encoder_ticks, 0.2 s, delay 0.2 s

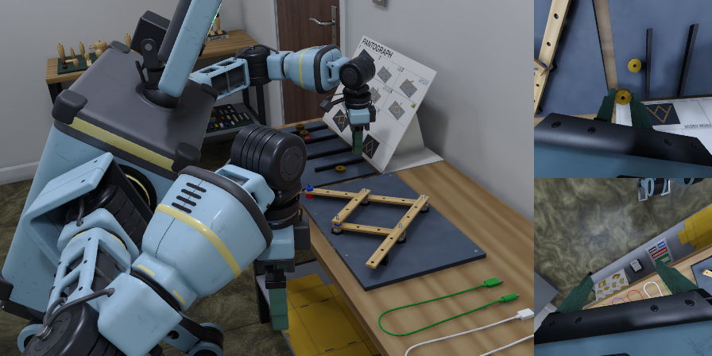R joints 145 81 -81 126 -68 113 -131, 349 -384 231, 0 -1 -100, 0 100 -1, 110. L joints 121 58 -87 95 90 -93 38, 539 360 79, 0 0 -100, -2 100 0, 26. Torso joints 347. Base. Camera 386 -995 744, -6 88 -48, 100 3 -8
3692,2971,1123,3478,1278,3335,562,110,3421,2710,1063,3126,3072,991,2478,26,347,0,0,2048

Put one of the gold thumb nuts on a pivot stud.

3692,2971,1123,3478,1279,3335,562,110,3425,2673,1076,3144,3076,973,2710,0,347,0,0,2048
